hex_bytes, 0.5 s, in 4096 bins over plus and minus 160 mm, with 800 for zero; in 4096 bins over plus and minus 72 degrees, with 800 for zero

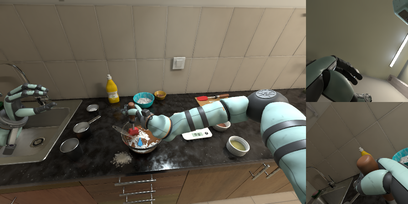R -136 327 377, -99 13 -1, -1 1 100, 0, tips 10 54 91, 18 35 61, 4 31 58. L -289 191 272, 95 -5 31, 0 99 15, 30, tips 13 -18 104, 18 -61 106, 3 -60 105. Base. Head -6 33. Camera 565, 0 59 81, 100 -1 0

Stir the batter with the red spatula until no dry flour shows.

7975305967FD7A7854FFF8008008008008008008008008008057FE800800800800A12800800800800800800800800800800800800800800
